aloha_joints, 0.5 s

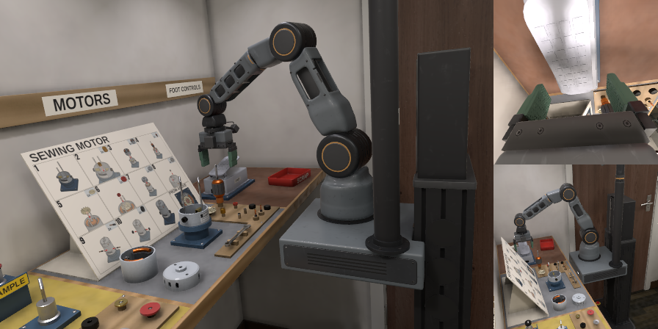R joints 9 17 105 0 58 79, 487 -71 968, 0 0 -100, -100 -2 0, 94. Torso joints 452. Base. Camera -158 949 1230, 46 -86 -23, -89 -45 -10
[0.164, 0.302, 1.829, -0.003, 1.006, 1.384, 1.00, 0.452, 0.000, 0.000, 0.000]

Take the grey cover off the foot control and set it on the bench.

[0.233, 0.400, 1.856, -0.004, 0.881, 1.315, 1.00, 0.452, 0.000, 0.000, 0.000]
